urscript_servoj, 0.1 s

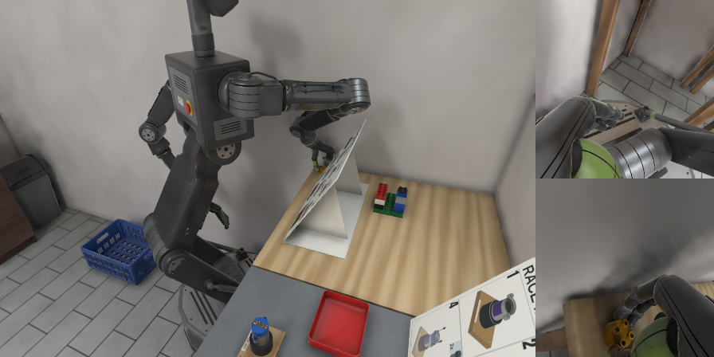R joints 85 18 -127 108 38 -78 119, 429 -92 802, -3 -13 -99, 98 -18 -1, 26, tips 15 26 124, 24 67 125, 6 67 125, -10 40 66, -21 39 59. L joints -37 25 -28 68 130 -33 -81, -9 112 556, -35 -70 -63, -94 27 21, 96, tips 15 12 123, 21 -106 124, 4 -106 125, -12 -107 122, -28 -104 102. Torso joints 450. Base. Camera -343 -955 1464, 43 73 -53, 85 -53 -4
servoj([1.4815, 0.3086, -2.2167, 1.8866, 0.6616, -1.3619, 2.0833]) # right
rq_move(187) # right
set_thumb([0.015, 0.026, 0.124]) # right
set_index([0.024, 0.067, 0.125]) # right
set_middle([0.006, 0.067, 0.125]) # right
set_ring([-0.010, 0.040, 0.066]) # right
set_little([-0.021, 0.039, 0.059]) # right
servoj([-0.6504, 0.4341, -0.4878, 1.1865, 2.2700, -0.5714, -1.4131]) # left
rq_move(0) # left
set_thumb([0.015, 0.012, 0.123]) # left
set_index([0.021, -0.106, 0.124]) # left
set_middle([0.004, -0.106, 0.125]) # left
set_ring([-0.012, -0.107, 0.122]) # left
set_little([-0.028, -0.104, 0.102]) # left
set_torso([0.450])
set_base([0.000, 0.000, 0.0000])

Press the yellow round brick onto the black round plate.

servoj([1.4939, 0.3161, -2.2098, 1.9049, 0.6706, -1.3712, 2.0795]) # right
rq_move(230) # right
set_thumb([0.018, 0.055, 0.114]) # right
set_index([0.022, 0.053, 0.122]) # right
set_middle([0.006, 0.056, 0.120]) # right
set_ring([-0.010, 0.040, 0.063]) # right
set_little([-0.021, 0.039, 0.057]) # right
set_ring([-0.013, -0.107, 0.122]) # left
set_base([0.000, 0.000, 0.0003])
